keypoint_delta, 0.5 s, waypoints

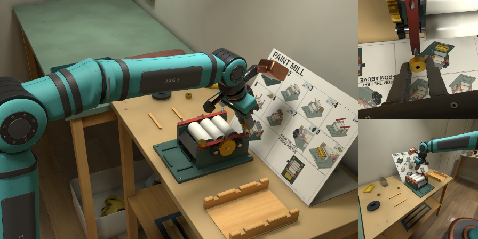R 200 713 1079, 34 91 24, -57 0 82, 23. Camera 844, 0 55 84, 100 -1 0

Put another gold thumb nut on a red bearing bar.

R500512500486500517512500481
